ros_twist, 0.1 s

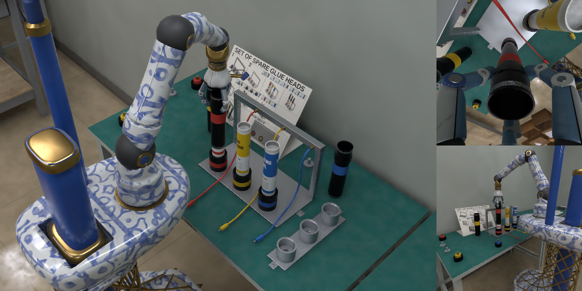R 473 118 1031, 0 -1 -100, -97 -24 0, 50, tips 0 -32 146, 30 17 146, -29 17 146. Base. Camera -464 -932 2132, 49 55 -68, 74 -67 0

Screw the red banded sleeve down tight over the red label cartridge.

twist: {linear: {x: -0.002, y: -0.001, z: -0.096}, angular: {x: 0.00, y: 0.00, z: 0.00}}
gripper: {position: 0.036}
thumb: {thumb_x: 0.000, thumb_y: 0.000, thumb_z: 0.000}
index: {index_x: 0.000, index_y: 0.000, index_z: 0.000}
middle: {middle_x: 0.000, middle_y: 0.000, middle_z: 0.000}
cmd_vel: {linear: {x: 0.000, y: 0.000}, angular: {z: 0.00}}
